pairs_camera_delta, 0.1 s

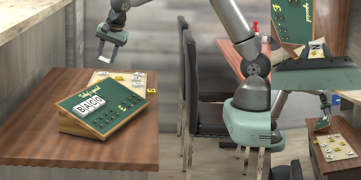R -111 -125 1713, -27 84 48, -92 -38 14, 44. Camera 590, 3 -95 -30

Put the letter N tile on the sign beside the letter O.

position x=+10 y=+20 z=-54 rotation rx=+4.4 ry=+5.0 rz=+1.1 grip=-9
